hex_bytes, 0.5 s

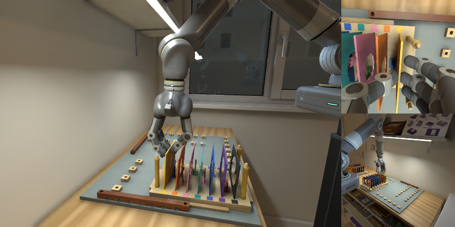R 3 224 547, -5 100 2, -98 -5 21, 0, tips 0 -10 174, 30 18 178, 0 11 175, -30 18 178. Base. Camera 361, 0 21 98, 100 -1 0

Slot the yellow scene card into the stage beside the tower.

7A080A7AA800800800FFF800800800800800800800800800800800800800800803
